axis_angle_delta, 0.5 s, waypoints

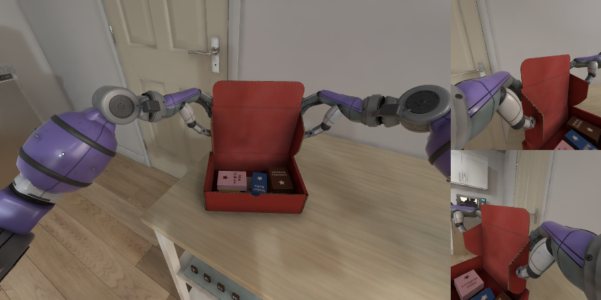R 670 -117 951, 10 65 -76, 81 39 44, 46, tips 14 16 125, 21 77 126, 4 77 125, -13 77 121. L 649 106 952, 22 -62 -75, -87 23 -44, 46, tips 14 -16 124, 21 -77 126, 4 -77 125, -13 -77 121. Base. Camera 206 12 1197, 80 11 -60, 13 -99 0

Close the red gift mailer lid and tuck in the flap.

right position: 0.1 0.7 0.0; rotation: 0.48 0.58 0.66 7.1; gripper: 4.3; thumb: 0.4 0.2 0.0; index: 0.0 0.0 0.0; middle: 0.0 0.0 0.0
left position: 0.2 -0.6 0.0; rotation: -0.53 0.47 -0.70 7.4; gripper: 4.3; thumb: 0.4 -0.3 0.0; index: 0.0 0.0 0.0; middle: 0.0 0.0 0.0; ring: 0.0 0.0 0.0
base: 0.0 0.0 0.0
